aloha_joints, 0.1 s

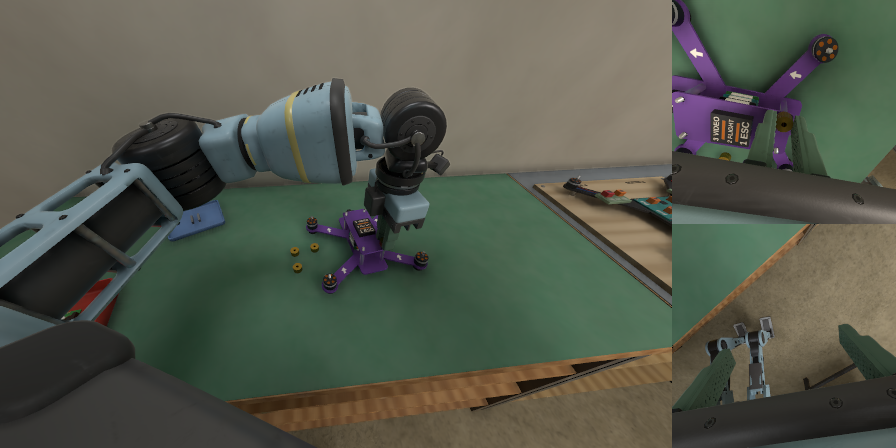R joints 26 122 29 123 128 -89 42, 366 -339 205, 0 0 -100, 0 -100 0, 110. L joints 125 16 -83 89 -86 98 -162, 517 32 78, -1 -1 -100, -83 -56 1, 17. Torso joints 334. Base. Head 19 44. Camera 216 27 389, 68 24 -69, 33 -95 0
[2.190, 0.283, -1.442, 1.558, -1.507, 1.714, -2.834, 0.16, 0.455, 2.121, 0.506, 2.139, 2.227, -1.560, 0.737, 1.00, 0.334, 0.000, 0.000, 0.000, 0.332, 0.761]

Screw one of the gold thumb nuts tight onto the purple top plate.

[2.190, 0.282, -1.442, 1.558, -1.506, 1.714, -2.833, 0.25, 0.455, 2.121, 0.506, 2.139, 2.227, -1.560, 0.737, 1.00, 0.334, 0.000, 0.000, 0.000, 0.331, 0.761]
